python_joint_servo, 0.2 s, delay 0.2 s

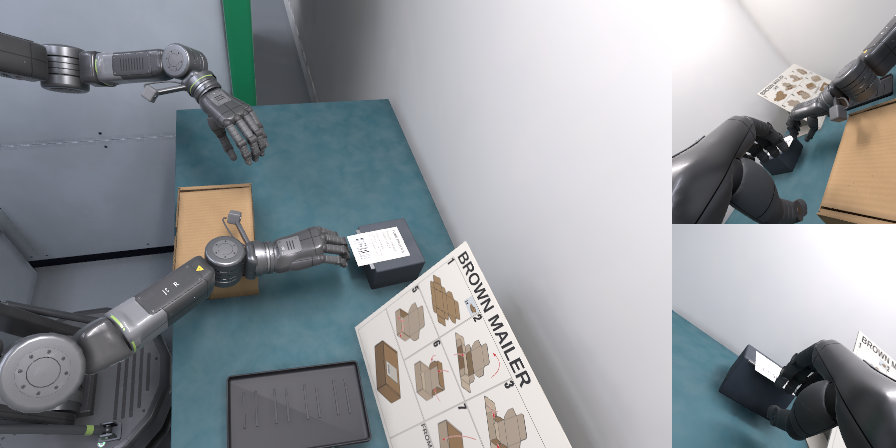R joints 50 16 -65 60 -36 -34 94, 713 -92 939, 69 6 -72, 72 5 69, 22, tips 15 28 125, 21 65 125, 4 65 125, -12 66 121, -27 68 109. L joints 38 35 -30 90 88 -49 -42, 554 120 1026, 29 -45 -85, -45 72 -53, 60, tips 15 -9 124, 21 -84 125, 4 -84 125, -12 -84 122, -28 -87 109. Torso joints 386. Base. Camera 549 -560 1671, 20 58 -79, 97 -21 9
right.servo_j([0.881, 0.287, -1.140, 1.056, -0.625, -0.593, 1.637])
right.gripper.move(0.022)
right.move_thumb(0.015, 0.028, 0.125)
right.move_index(0.021, 0.065, 0.125)
right.move_middle(0.004, 0.065, 0.125)
right.move_ring(-0.012, 0.066, 0.121)
right.move_little(-0.027, 0.068, 0.109)
left.servo_j([0.658, 0.610, -0.531, 1.572, 1.528, -0.860, -0.730])
left.gripper.move(0.060)
left.move_thumb(0.015, -0.009, 0.124)
left.move_index(0.021, -0.084, 0.125)
left.move_middle(0.004, -0.084, 0.125)
left.move_ring(-0.012, -0.084, 0.122)
left.move_little(-0.028, -0.087, 0.109)
torso.move(0.386)
base.move(0.000, 0.000, 0.000)

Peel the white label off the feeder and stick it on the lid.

right.servo_j([0.888, 0.270, -1.135, 1.016, -0.651, -0.572, 1.657])
left.servo_j([0.658, 0.610, -0.531, 1.569, 1.529, -0.861, -0.731])
left.gripper.move(0.061)
left.move_ring(-0.012, -0.085, 0.122)
left.move_little(-0.027, -0.086, 0.109)
